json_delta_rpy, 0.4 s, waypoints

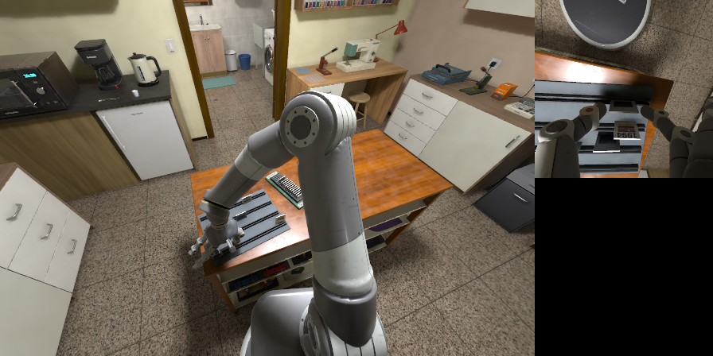R 375 295 61, -3 5 -100, -43 90 6, 57, tips 0 -41 176, 30 125 156, 0 39 179, -30 125 156. Camera 19 151 832, 68 -5 -73, -7 -100 0

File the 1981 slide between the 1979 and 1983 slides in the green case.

{"arm": {"position": {"x": 0.5, "y": 0.2, "z": -1.6}, "rotation": {"roll": 0.0, "pitch": -0.1, "yaw": 0.0}, "grip": 0.36, "thumb": {"thumb_x": 0.0, "thumb_y": 3.4, "thumb_z": 0.0}, "index": {"index_x": 0.0, "index_y": 0.3, "index_z": -0.4}, "middle": {"middle_x": 0.0, "middle_y": -2.9, "middle_z": 0.0}, "ring": {"ring_x": 0.0, "ring_y": 0.3, "ring_z": -0.4}}}
